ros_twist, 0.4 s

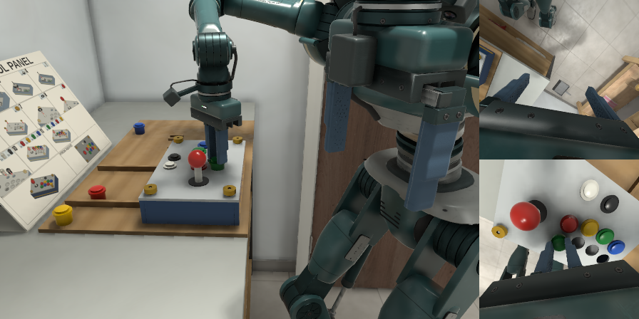R 371 -126 94, 0 1 -100, 33 -95 -1, 23. L 335 289 256, 0 0 -100, 0 100 0, 110. Base. Camera 546 537 401, -29 -86 -42, -95 32 -1

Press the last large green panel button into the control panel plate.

right_twist: {linear: {x: 0.000, y: 0.000, z: -0.037}, angular: {x: 0.00, y: 0.00, z: 0.00}}
right_gripper: {position: 0.000}
left_twist: {linear: {x: 0.000, y: 0.000, z: 0.000}, angular: {x: 0.00, y: 0.00, z: 0.00}}
left_gripper: {position: 0.110}
cmd_vel: {linear: {x: 0.000, y: 0.000}, angular: {z: 0.000}}
